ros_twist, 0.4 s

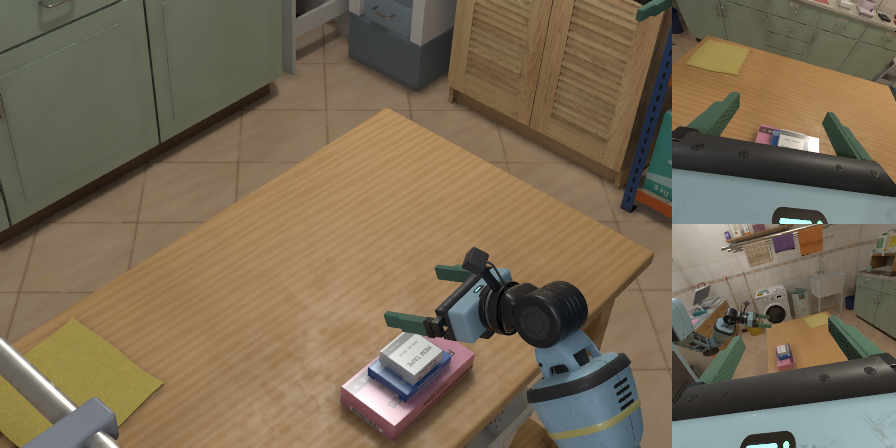R 484 -119 495, 12 99 -7, 99 -12 2, 110. L 411 416 273, 90 7 -44, 7 -100 -2, 110. Camera -146 1222 1270, 49 -56 -67, -73 -68 3

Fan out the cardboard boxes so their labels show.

right_twist: {linear: {x: 0.000, y: 0.000, z: 0.000}, angular: {x: 0.00, y: 0.00, z: 0.00}}
right_gripper: {position: 0.110}
left_twist: {linear: {x: -0.036, y: -0.079, z: -0.207}, angular: {x: -0.03, y: 0.26, z: -0.11}}
left_gripper: {position: 0.110}
